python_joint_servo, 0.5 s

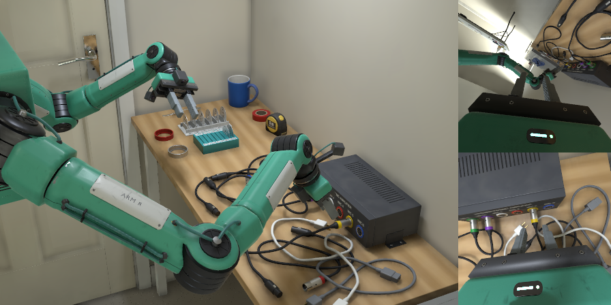R joints 54 41 -55 87 -138 75 42, 748 -309 91, 50 -6 -86, -8 -100 2, 34. L joints 38 29 -29 105 98 -78 -24, 556 56 239, -7 -91 -42, 94 8 -34, 36. Torso joints 634. Camera -27 -1276 918, 41 77 -48, 88 -47 -1
right.servo_j([0.941, 0.709, -0.959, 1.510, -2.408, 1.302, 0.730])
right.gripper.move(0.034)
left.servo_j([0.668, 0.498, -0.499, 1.825, 1.708, -1.356, -0.426])
left.gripper.move(0.036)
torso.move(0.634)

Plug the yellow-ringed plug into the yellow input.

right.servo_j([1.000, 0.774, -0.915, 1.676, -2.301, 1.493, 0.767])
left.servo_j([0.668, 0.498, -0.499, 1.824, 1.708, -1.356, -0.426])
